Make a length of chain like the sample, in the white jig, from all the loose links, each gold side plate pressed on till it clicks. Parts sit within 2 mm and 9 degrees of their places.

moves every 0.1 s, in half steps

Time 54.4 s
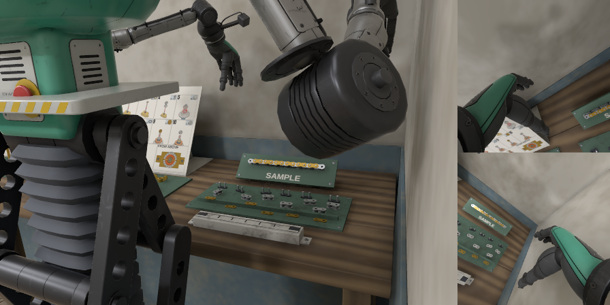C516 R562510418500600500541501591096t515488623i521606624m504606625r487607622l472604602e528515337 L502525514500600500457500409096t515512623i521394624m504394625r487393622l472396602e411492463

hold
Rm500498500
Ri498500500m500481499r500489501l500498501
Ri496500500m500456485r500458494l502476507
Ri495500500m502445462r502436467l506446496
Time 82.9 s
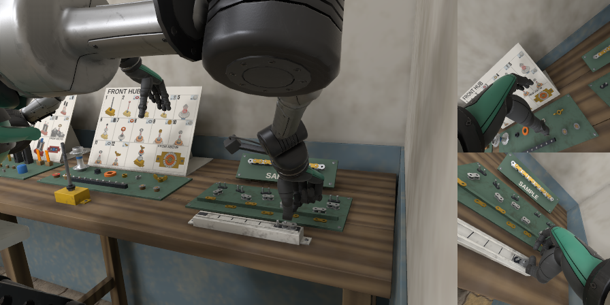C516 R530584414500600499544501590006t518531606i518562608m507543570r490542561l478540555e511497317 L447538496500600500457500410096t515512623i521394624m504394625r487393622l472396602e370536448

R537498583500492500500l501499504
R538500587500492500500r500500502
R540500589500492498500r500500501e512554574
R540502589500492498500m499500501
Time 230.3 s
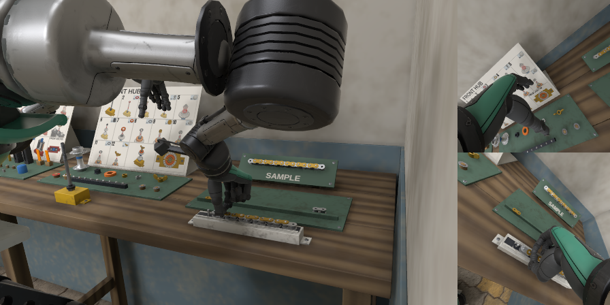C516 R494586422499600499542502591000t517539605i520549606m507544566r490541559l479540553e514505326 L447538496500600500457500410096t515512623i521394624m504394625r487393622l472396602e370536448

Rm500500497
hold
R500492500t501503499i501499499m500501500r499500500
R500484500t500495501i499509501m500498503r500499504l500500503
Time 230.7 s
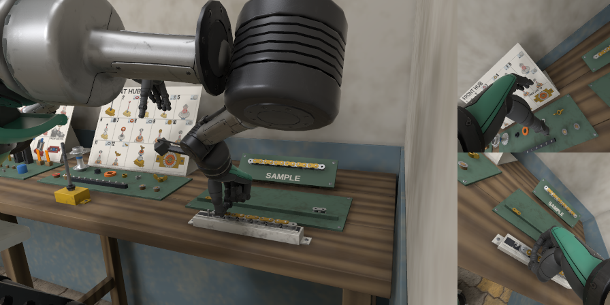C516 R494586422499600499542502591000t517539605i520550606m507544563r490541557l478541552e514505326 L447538496500600500457500410096t515512623i521394624m504394625r487393622l472396602e370536448

R506484501500504500500t499486501i497519501m499500508r500499507l501499507
R514492502500512500500t499484501i498520501m499501508r500499507l500499506
R532498504500526500500t500489501i498513501m500500506
R549500508500542500500t500495500i499505500m500500504r500500502l500500502
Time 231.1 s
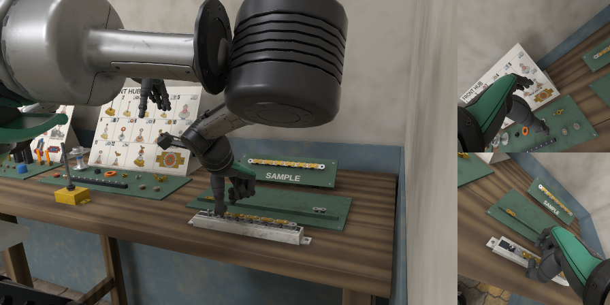C516 R497584422499600499549502587017t517524606i518570608m506544572r490540564l478540558e514504326 L447538496500600500457500410096t515512623i521394624m504394625r487393622l472396602e370536448

R567500510500554500500r500500502
R579500511500564500500
R585500512498568500500
R585500512498570498500
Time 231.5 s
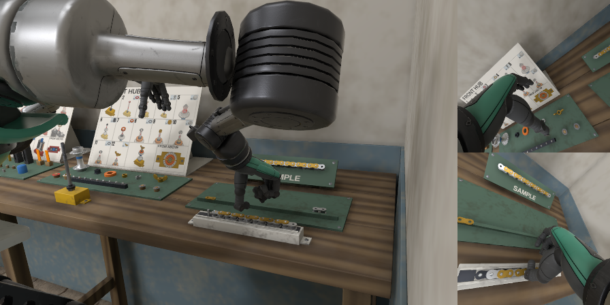C516 R512584425498600499580502559019t517523606i517571608m506543574r490540566l479540559e515507332 L447538496500600500457500410096t515512623i521394624m504394625r487393622l472396602e370536448

R585500512498570498500
R585500512500572498500
R585500514500572498500e501514561
R585504514498570498500e499514566
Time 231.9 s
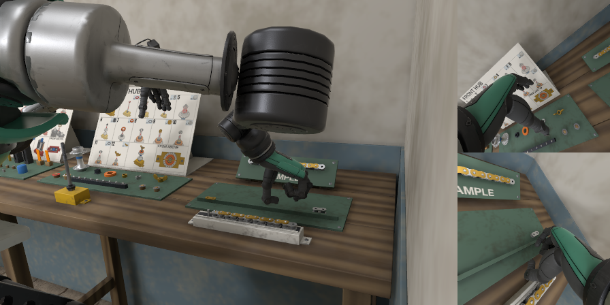C516 R530584427498600499599502514019t517523606i517571608m506543574r490540566l479540559e515510342 L447538496500600500457500410096t515512623i521394624m504394625r487393622l472396602e370536448

R579508513498564498500e496514568
R569516510498558500500
R552518506498544500500
R536518504500530498500
